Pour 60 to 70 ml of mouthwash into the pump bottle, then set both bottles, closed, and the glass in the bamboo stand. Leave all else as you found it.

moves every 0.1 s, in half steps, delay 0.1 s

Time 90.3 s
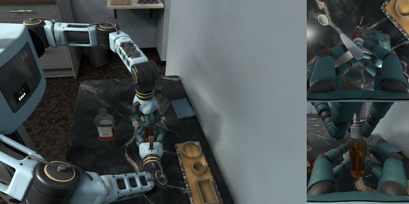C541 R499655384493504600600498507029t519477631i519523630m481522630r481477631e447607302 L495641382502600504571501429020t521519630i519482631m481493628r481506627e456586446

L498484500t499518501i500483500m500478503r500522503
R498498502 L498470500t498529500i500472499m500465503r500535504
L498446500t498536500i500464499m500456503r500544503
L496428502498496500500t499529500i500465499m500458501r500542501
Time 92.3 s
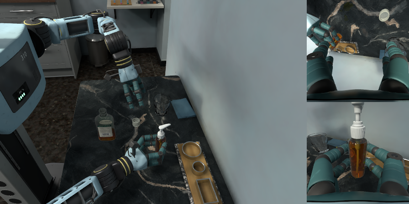C541 R511652363579505561561497421029t519477631i519523630m481522630r481477631e412630279 L487630404536589473495531595112t519566631i519434631m481434631r481566632e439588488

R636478456500530500500e570494550 L506526558442392506500
R624480462500526500500e568492552 L508530560438394508500
R604490468500520500500 L510534564432396508500
R580502476500516500500 L512536566428398508500
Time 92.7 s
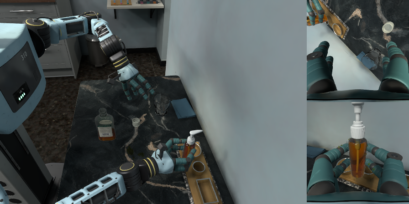C541 R535649356588505547548497412029t519477631i519523630m481522630r481477631e423630287 L489635414551581471440558554112t519566631i519434631m481434631r481566632e428593498

R548514484 L514538566426402508500
R522520492 L514540566422406510500
R508518496500504500500 L516542566418408510500
L516542566414412512500
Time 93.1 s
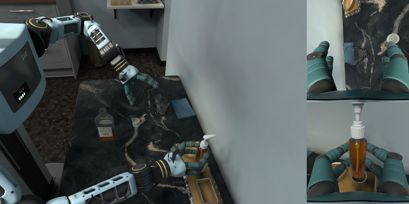C541 R543651353590505543543497410029t519477631i519523630m481522630r481477631e427632295 L493642426565570471424563481112t519566631i519434631m481434631r481566632e415596505

L516542562412420512500
L516540558414428512500
L514534548422440510500
L512528540434452508500
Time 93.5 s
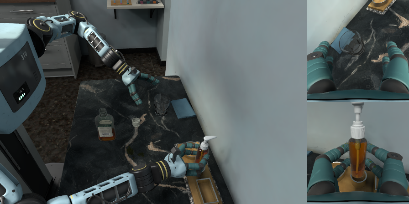C541 R544652353590505542542497410029t519477631i519523630m481522630r481477631e427633296 L496649437575560470445530422112t519566631i519434631m481434631r481566632e405597508

L508520528452466506500
L504514518466478504500
L502506510482488502500
Ri501457475m501458475r501544471
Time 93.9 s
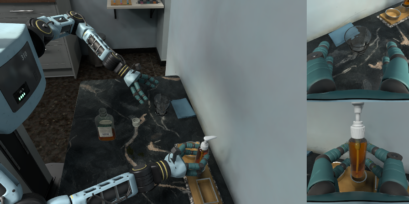C541 R544652353591505542542497409029t519477631i519523630m481522630r481477631e427633296 L498653442579554469462503408112t519566631i519434631m481434631r481566632e402598509

L498500500
hold
hold
hold
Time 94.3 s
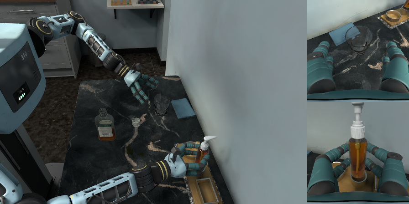C541 R544652353591505542542497409029t519478631i519523630m481522630r481477631e427633296 L498653443579553469463501407112t519566631i519434631m481434631r481566632e401598509

hold
hold
hold
hold
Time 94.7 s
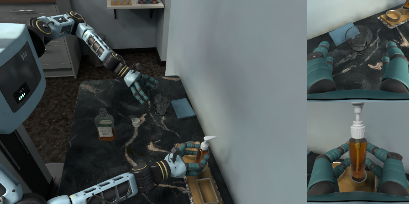C541 R544652353591505542542497409029t519478631i519523630m481522630r481477631e427633296 L498653443579553469463501407112t519566631i519434631m481434631r481566632e401598509

R496498496502502500500
R494500494504504500500
R494504492504504500500
R496508494
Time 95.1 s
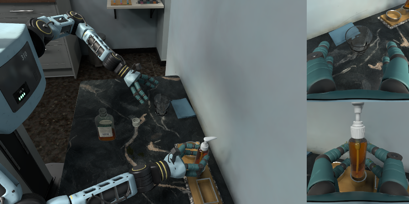C541 R543652353591504541541498409029t519478631i519523630m481522630r481477631e427633296 L498653443579553469463501407112t519566631i519434631m481434631r481566632e402598509

R498510498
R498510500
R498510500
R498510498
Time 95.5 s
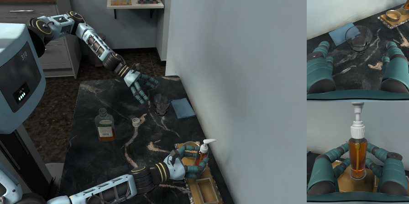C541 R543654352591504540541499409029t519478631i519523630m481522630r481477631e427633296 L498653443579553469463501407112t519566631i519434631m481434631r481566632e402598509

R498510498
R496510500
R496510500
R498510498
